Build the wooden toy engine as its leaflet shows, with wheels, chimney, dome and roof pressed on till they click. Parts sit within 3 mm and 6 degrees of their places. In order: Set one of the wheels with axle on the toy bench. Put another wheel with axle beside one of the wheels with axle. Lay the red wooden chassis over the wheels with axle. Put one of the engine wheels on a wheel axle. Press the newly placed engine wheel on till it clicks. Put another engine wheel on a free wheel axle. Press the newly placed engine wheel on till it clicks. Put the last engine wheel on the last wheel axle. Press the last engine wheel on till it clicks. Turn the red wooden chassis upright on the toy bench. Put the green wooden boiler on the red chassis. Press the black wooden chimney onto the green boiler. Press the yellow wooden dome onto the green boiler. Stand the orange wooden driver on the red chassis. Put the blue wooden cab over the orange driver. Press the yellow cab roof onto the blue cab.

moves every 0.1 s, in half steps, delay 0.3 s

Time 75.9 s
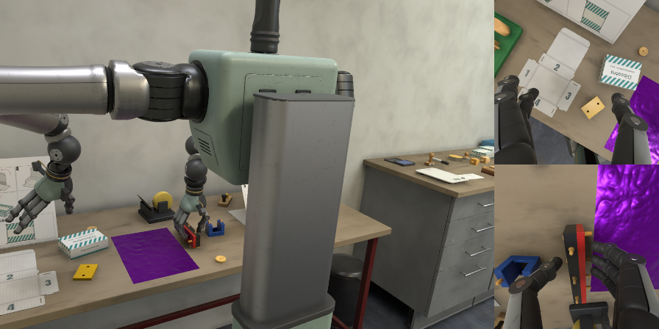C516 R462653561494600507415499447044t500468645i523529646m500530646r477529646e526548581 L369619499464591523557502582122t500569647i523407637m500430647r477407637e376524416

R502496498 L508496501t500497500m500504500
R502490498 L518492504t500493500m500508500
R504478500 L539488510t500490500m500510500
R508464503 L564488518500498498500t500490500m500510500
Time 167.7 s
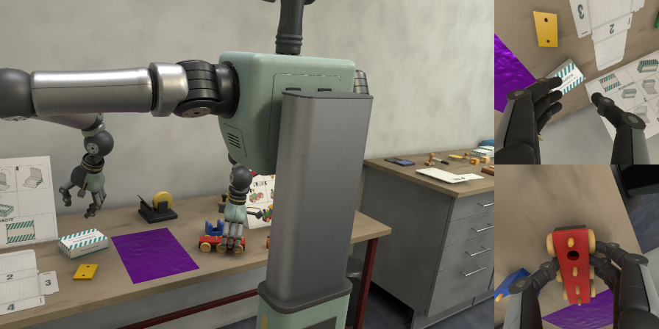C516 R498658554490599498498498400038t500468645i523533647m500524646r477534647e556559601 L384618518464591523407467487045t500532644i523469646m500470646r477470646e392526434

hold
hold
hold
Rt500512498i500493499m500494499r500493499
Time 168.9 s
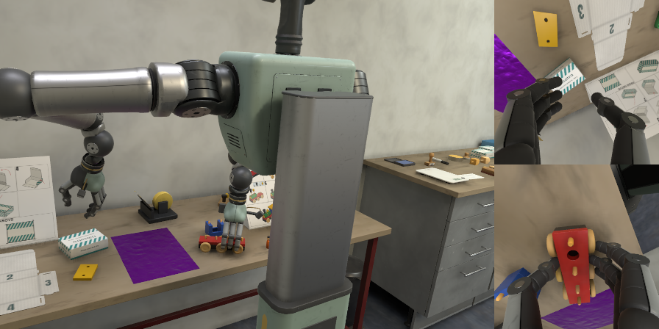C516 R497658554490599498498498400043t500466645i523535647m500526647r477536647e556559601 L384619518464591523407467487045t500532644i523469646m500470646r477470646e392527434

Rt500488500i500511500m500517500r500511500
Rt500489500i500510500m500514500r500510500
Rt500493500i500506500r500506500
Ri500502500r500501500
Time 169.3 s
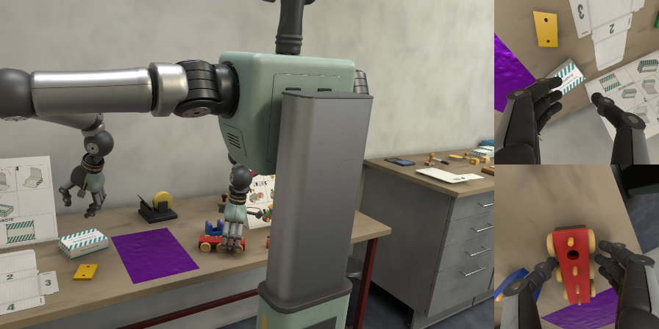C516 R497658554490599498498498400064t500457645i523544647m500539647r477545647e556559601 L384619518464591523407467487045t500532644i523469646m500470646r477470646e392527434

Ri500499500
Rr500498500
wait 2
R504494498
R504486498
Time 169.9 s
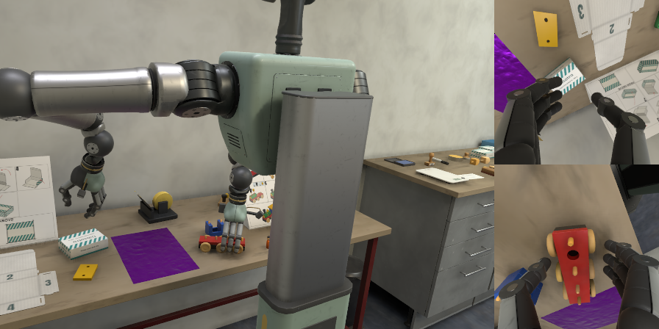C516 R498658554490599498498498400083t500449645i523550647m500550647r477550647e556559601 L384619518464591523407467487045t500532644i523469646m500470646r477470646e392526434

R502474500
R502466500
R502462498
R502462498
R502470500
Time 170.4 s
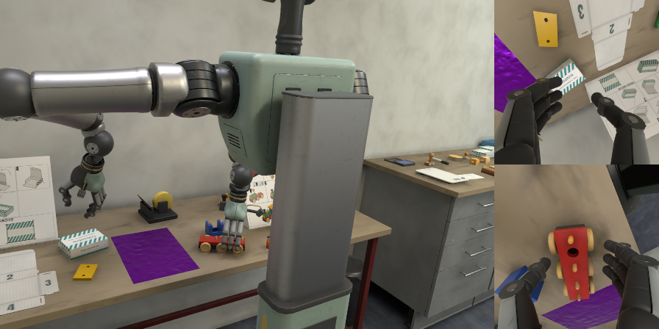C516 R498655554490599498498497400083t500449645i523550647m500550647r477550647e556557602 L384619518464591523407467487045t500532644i523469646m500470646r477470646e392527434

R502482498500502500500
hold
hold
hold
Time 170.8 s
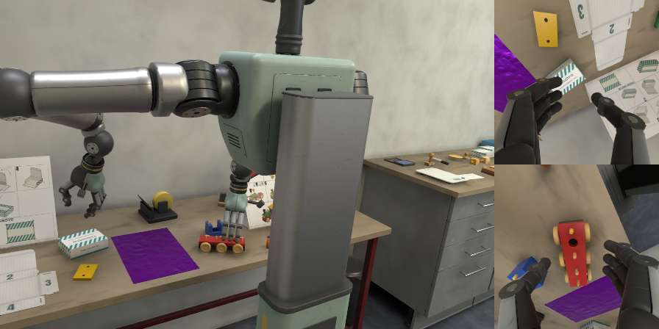C516 R498647554490599498498498400083t500449645i523550647m500550647r477550647e556554603 L384619518464591523407467487045t500532644i523469646m500470646r477470646e392526434

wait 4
Rt500498500i500503500m500501500r500503500
Rt500492502i500517499m500507501r500516499
Rt500486502i500531495m500516501r500531495
Rt500480500i500542487m500520500r500540488
Rt500486500i500536483m500516499r500534485
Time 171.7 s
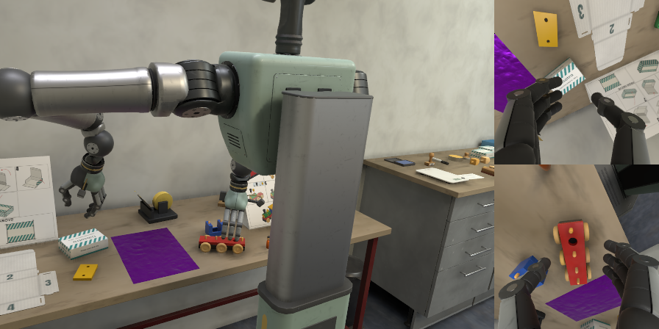C516 R498646554490599498498498400083t500449645i523550647m500550647r477551647e555553603 L384619518464591523407467487045t500532644i523469646m500470646r477470646e392526434

Rt500491499i500521487r500522487
Rt500494498r500511492
Ri500504497
hold
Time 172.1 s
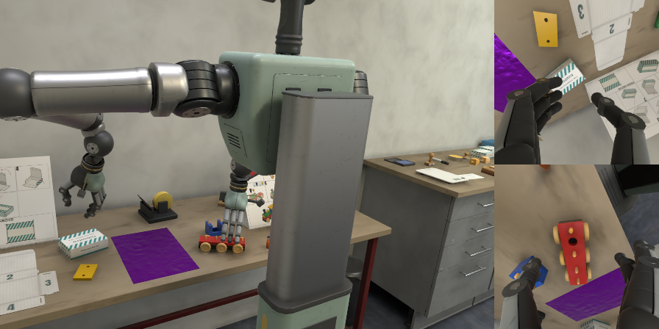C516 R498646554490599498498498400122t500431646i523595636m500571647r477591637e555553603 L384619518464591523407467487045t500532644i523469646m500470646r477470646e392526434

R504496502500498500500t500503500m500497500
R512490505500496500500t500507500m500493500
R527482515502490500500t500510500m500491500
R543478528502480498500t500511500m500490500
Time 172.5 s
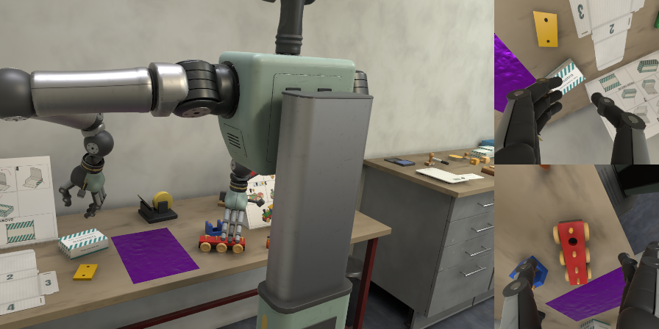C516 R498646554490599498498498400126t500426645i523601630m500574647r477602630e555553603 L384619518464591523407467487045t500532644i523469646m500470646r477470646e392526434

R564478541502466498500t500509500m500490500
R581480552504452498500t500507500m500490500
R591484559504444496500t500506499m500497499e593456515
R594490562505440494500t500506499m500497499e596458508
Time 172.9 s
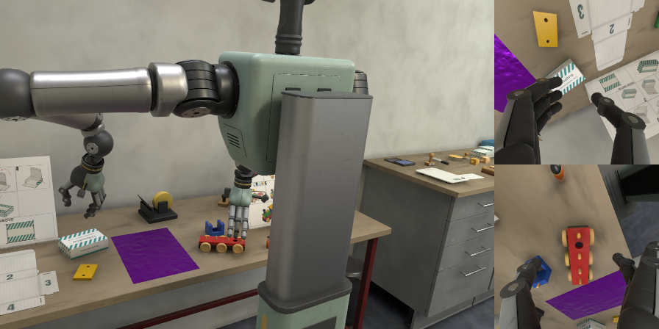C516 R503643557491600498506499400110t500436645i523601630m500563647r477602630e561550606 L384619518464591523407467487045t500532644i523469646m500470646r477470646e392526434

R592498561504436496500t500501500m500499500e601462498
R594502564504434496500t500504501i500499500m500484500r500498502
R593506559503436494500t500498500i500501499m500498500r500500499
R587510557503442494500t500501500i500502498m500501500
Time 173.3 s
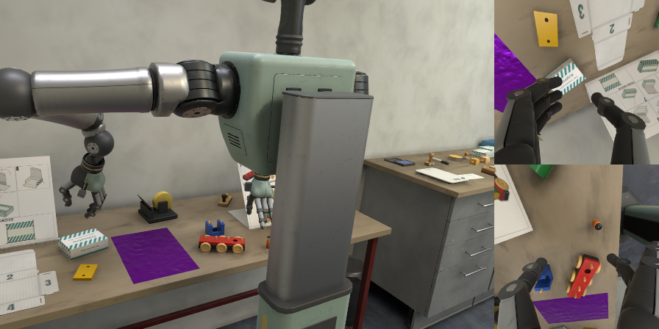C516 R521640570494600498545501411094t500444645i523601630m500556647r477602630e582541609 L384618518464591523407467487045t500532644i523469646m500470646r477470646e392527434

R575514550502450496500t500502500i500503498m500505500r500501499
R562514540502462498500i500504496
R545514531502476498500i500503497r500503498
R532514519500488498500r500503497
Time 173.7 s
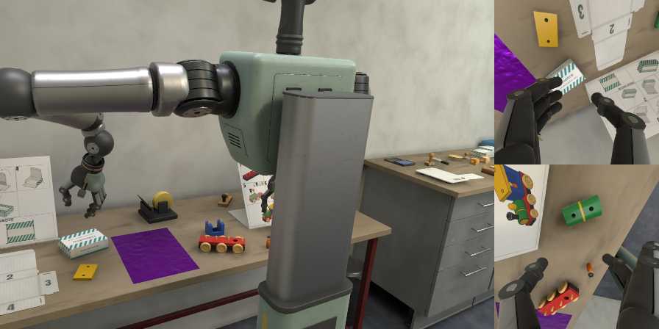C516 R541641584498600499581501441088t500444645i523599632m500550647r477600632e603535606 L384618518464591523407467487045t500532644i523469646m500470646r477470646e392526434

R521512512500494500500r500502498
R511508507
R508506503
hold
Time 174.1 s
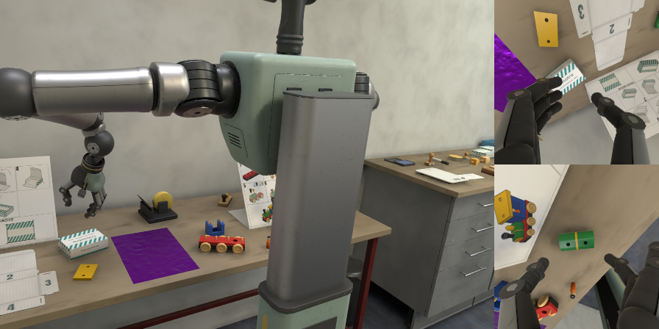C516 R551645591500600500591500459088t500446645i523602629m500552647r477601630e613534602 L384618518464591523407466487045t500532644i523469646m500470646r477470646e392526434

hold
hold
hold
hold
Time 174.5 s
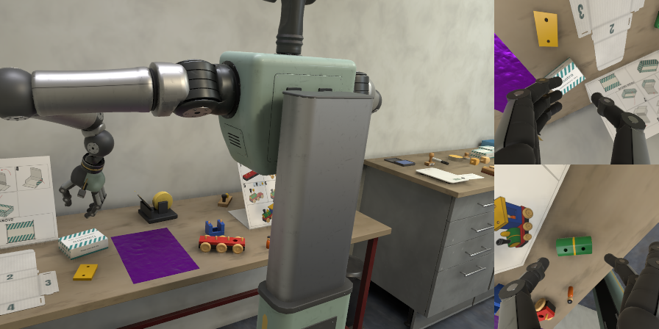C516 R553646592500600500592500460088t500446645i523603629m500552647r477603629e615534601 L384618518464591523407466487045t500532644i523469646m500470646r477470646e392526434

R500504498
R500510500
R500520502
R500530502t500501500m500499500
R500536502t500503500i500499501m500495500r500499501
R502540500t500501500i500500501m500499500r500501500e479516506
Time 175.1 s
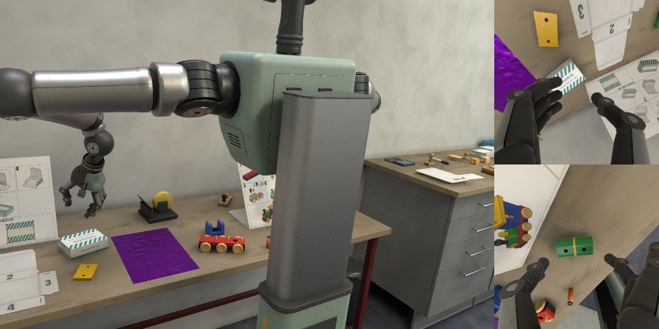C516 R553648592500600500592500460088t500446645i523603629m500552647r477603629e614535601 L384618518464591523407466487045t500532644i523469646m500470646r477470646e392526434

R502534500
R500524500m500502500
R502516498
R502508498i500501499
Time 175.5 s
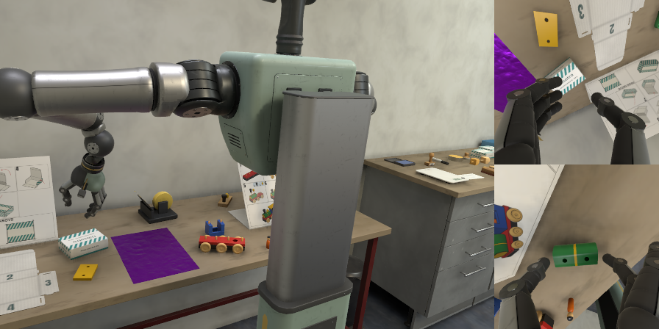C516 R553656593500600500592500460084t500448645i523603629m500549647r477603629e611538602 L384619518464591523407466487045t500532644i523469646m500470646r477470646e392527434

hold
hold
Rt500502500m500499500
Rt500505500m500495500
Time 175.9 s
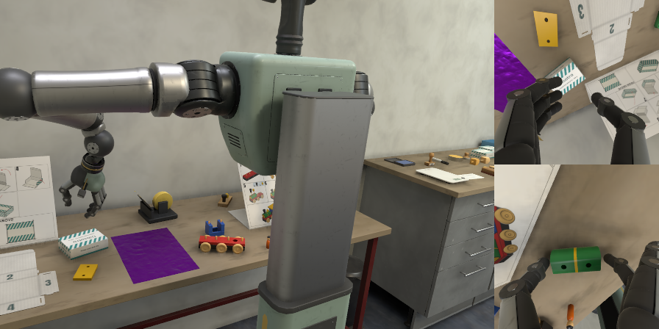C516 R552659593500600500592500460086t500447645i523601630m500551647r477602630e610540602 L384618518464591523407466487045t500532644i523469646m500470646r477470646e392527434

Rt500509500m500492500
Rt500511500m500490500
Rm500490500
Rt500506500m500495500
Rt500498499i500501499m500493499r500500499
Rt500507499i500498501m500480497r500498502
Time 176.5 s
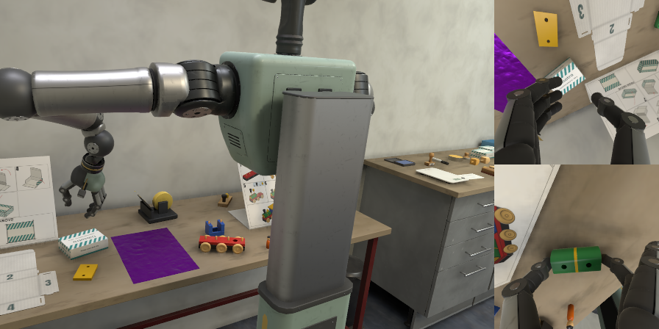C516 R552659593500600500592500460070t500455645i523601631m500543647r477602630e610540602 L384618518464591523407466487045t500532644i523469646m500470646r477470646e392527434

Rt500516498i500495504m500468493r500495504
Rt500521497i500494505m500469492r500494505
Rt500526496i500495504m500467491r500493505
Ri500496503r500494505
Rr500494504
